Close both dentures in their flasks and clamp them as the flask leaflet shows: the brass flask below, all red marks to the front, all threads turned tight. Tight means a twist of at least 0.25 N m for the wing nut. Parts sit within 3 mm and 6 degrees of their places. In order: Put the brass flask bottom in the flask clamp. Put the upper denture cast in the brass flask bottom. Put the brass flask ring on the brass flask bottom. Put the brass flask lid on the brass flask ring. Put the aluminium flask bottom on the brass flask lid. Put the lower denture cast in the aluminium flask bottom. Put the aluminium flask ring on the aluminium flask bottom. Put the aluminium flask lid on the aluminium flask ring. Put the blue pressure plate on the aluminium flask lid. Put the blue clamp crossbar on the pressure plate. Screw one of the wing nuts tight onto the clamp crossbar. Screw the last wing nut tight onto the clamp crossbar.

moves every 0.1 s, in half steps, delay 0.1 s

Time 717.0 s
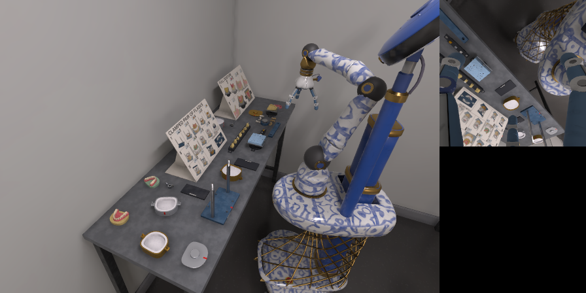C535 R603640543500600499493499400142t500418647i571541647m429541647e643593475

hold
R500494500
R500482500e500482500
R500464500e500464500
R500452500e500454500
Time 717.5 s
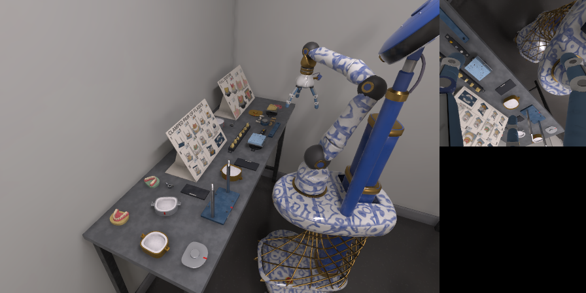C535 R603637543500600499493499400142t500418647i571541647m429541647e643592475

R500448500e498454501
R500450500e498454501
R500452500e498456501
R500460500e500458500
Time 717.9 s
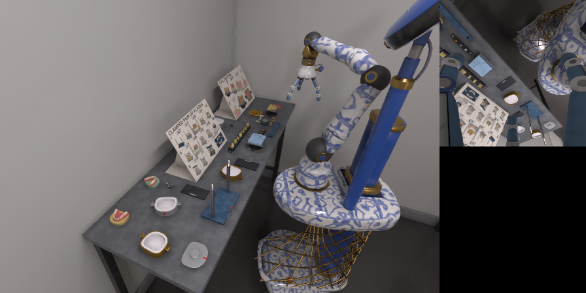C535 R603626543500600499493499400142t500418647i571541647m429541647e643582475

R500476500e502462499
Re502480499
R500498500
hold
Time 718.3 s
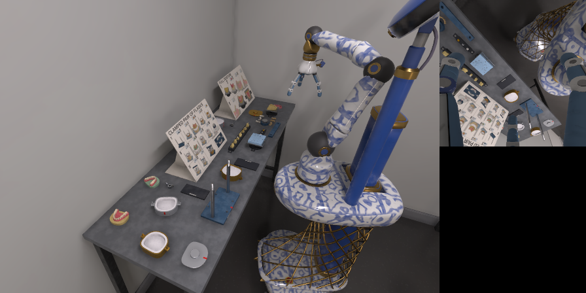C535 R603622543500600499493499400142t500418647i571541647m429541647e643575475

hold
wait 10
B501502499
B503508496
B507516490
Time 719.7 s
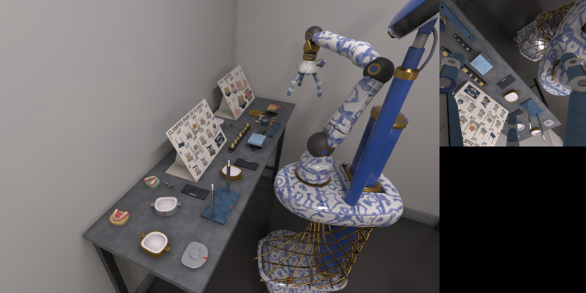C535 R603622543500600499493499400142t500418647i571541647m429541647e643575474

B511526484
B515535479
B518544474
B521551470
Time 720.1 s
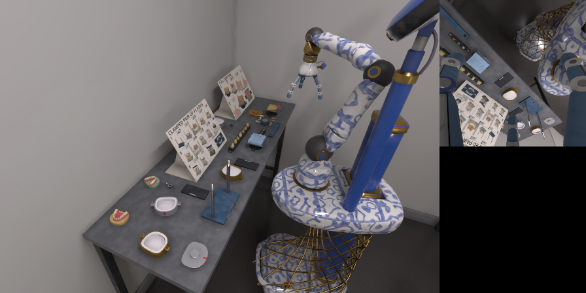C535 R601622535500600499489499401142t500418647i571541647m429541647e638575464

B523556467
B526560465
B528563462
B529565461
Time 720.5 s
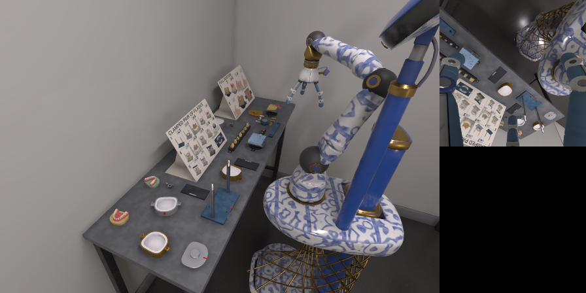C535 R596622514500600499480499402142t500418647i571541647m429541647e626575441

B529566461
B528564462
B526561463
B524557466
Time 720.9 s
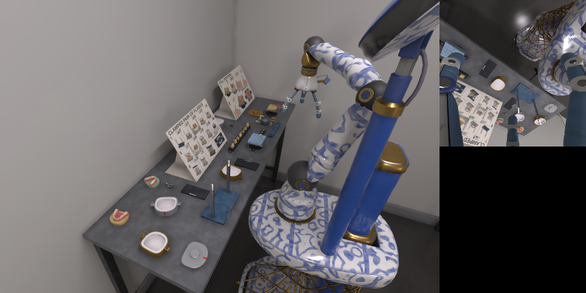C535 R587622491500600499469499405142t500418647i571541647m429541647e609575415

B522552469
B520546473
B516538478
B512530482
